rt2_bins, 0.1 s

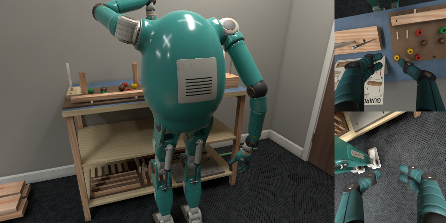R -99 -324 413, 30 13 -94, -24 -95 -21, 39, tips 0 -29 145, 12 28 147, -12 28 147. L 375 33 1119, -1 -4 -100, 19 98 -4, 34, tips 0 27 146, 12 -25 146, -12 -25 146. Base. Camera -1058 403 1237, 89 -28 -37, -31 -95 -1

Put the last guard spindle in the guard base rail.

0 128 128 128 128 128 128 175 128 128 128 128 128 128 128 128 128 131 150 126 129 128 136 185 128 128 128 128 128 128 128 128 128 128 128 128
